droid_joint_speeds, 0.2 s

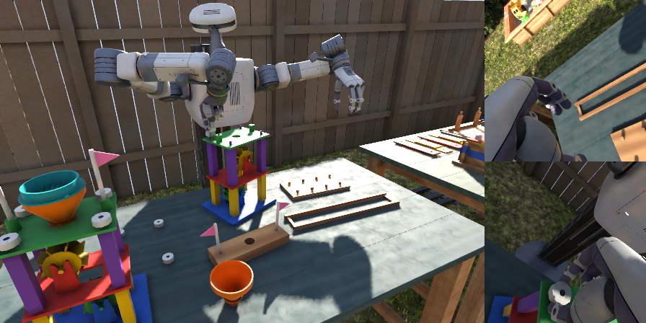R joints 111 35 -103 94 139 -109 -119, 430 -166 277, 0 0 -100, -100 0 0, 14, tips 16 26 124, 16 64 126, 6 45 62, -10 42 56, -22 42 51. L joints 123 77 -102 124 80 -77 48, 480 320 303, 0 0 -100, -100 0 0, 60, tips 15 -9 124, 24 -84 125, 6 -84 125, -10 -40 66, -22 -40 59. Torso joints 592. Base. Camera 1243 -389 529, -85 34 -40, 39 92 -4

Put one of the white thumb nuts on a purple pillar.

[-0.01, 0.00, 0.00, 0.00, -0.01, 0.00, -0.01, 1.00, 0.000, 0.000, 0.000, 0.000, 0.000, 0.000, 0.000, 0.000, 0.000, 0.000, 0.000, 0.000, 0.000, 0.000, 0.000, 0.00, 0.00, 0.00, 0.00, 0.00, 0.00, 0.00, 0.38, 0.000, 0.000, 0.000, 0.000, 0.000, 0.000, 0.000, 0.000, 0.000, 0.000, 0.000, 0.000, 0.000, 0.000, 0.000, 0.000, 0.000, 0.000, 0.00]
